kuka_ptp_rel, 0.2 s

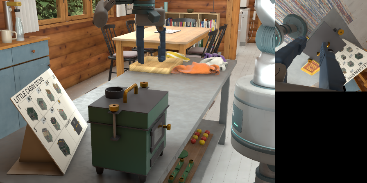R joints -29 24 92 0 63 111, 518 275 385, 0 0 -100, 99 15 0, 44. Torso joints 241. Base. Camera 479 1291 590, 5 -96 -29, -100 -5 0

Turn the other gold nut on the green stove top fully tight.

END
